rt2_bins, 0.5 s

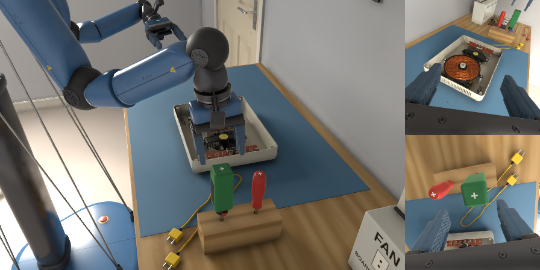R 479 -496 252, 9 -5 -99, -100 0 -9, 74. L 486 179 256, 34 -87 -35, -93 -36 0, 94. Base. Camera 322 -1040 690, 18 80 -57, 97 -24 -3

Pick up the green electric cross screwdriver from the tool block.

0 127 113 128 129 132 129 54 128 128 128 128 128 128 0 128 128 128
